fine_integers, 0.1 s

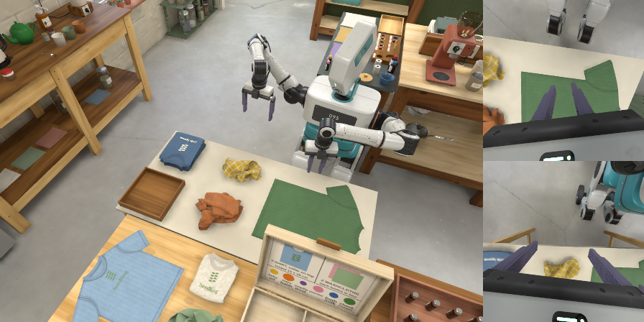R 278 -342 1024, 0 0 -100, 0 100 0, 128. L 416 17 947, 1 -1 -100, -39 92 -1, 38. Base. Camera 1322 134 2018, -57 -31 -76, -48 88 0
27791,-34153,102402,13,31411,17,12800,41639,1743,94677,-6161,30760,-108,3831,0,0,0

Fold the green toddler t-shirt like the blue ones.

27794,-34149,102405,12,31411,0,12800,40858,3810,94277,-8561,30202,29,3841,-7,4,0
